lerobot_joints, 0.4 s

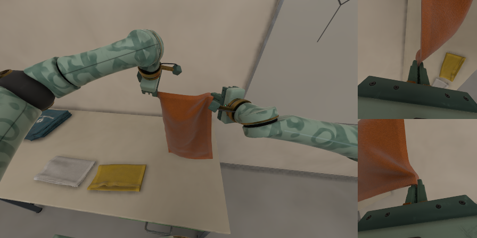R joints 81 44 -84 125 28 -70 12, 531 -76 1343, 90 38 -20, 20 2 98, 3. L joints 98 32 -80 98 109 -121 13, 541 164 1338, 48 14 -86, -87 4 -48, 3. Torso joints 527. Base. Head 7 40. Camera 105 11 1575, 76 9 -64, 12 -99 0
{"right_j1.pos": 81.3, "right_j2.pos": 43.6, "right_j3.pos": -83.8, "right_j4.pos": 125.4, "right_j5.pos": 28.4, "right_j6.pos": -70.2, "right_j7.pos": 12.0, "right_grip.pos": 3, "left_j1.pos": 98.3, "left_j2.pos": 31.9, "left_j3.pos": -79.6, "left_j4.pos": 97.7, "left_j5.pos": 109.3, "left_j6.pos": -121.3, "left_j7.pos": 12.8, "left_grip.pos": 2, "t1.pos": 527.0, "forward.pos": 0.0, "left.pos": 0.0, "turn_left.pos": 0.0, "pan.pos": 7.0, "tilt.pos": 40.0}

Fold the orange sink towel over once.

{"right_j1.pos": 80.8, "right_j2.pos": 40.5, "right_j3.pos": -83.0, "right_j4.pos": 123.9, "right_j5.pos": 31.6, "right_j6.pos": -78.7, "right_j7.pos": 15.5, "right_grip.pos": 1, "left_j1.pos": 100.4, "left_j2.pos": 30.7, "left_j3.pos": -81.7, "left_j4.pos": 97.2, "left_j5.pos": 108.8, "left_j6.pos": -123.1, "left_j7.pos": 17.6, "left_grip.pos": 1, "t1.pos": 527.1, "forward.pos": 0.0, "left.pos": -0.2, "turn_left.pos": 0.0, "pan.pos": 7.1, "tilt.pos": 40.0}
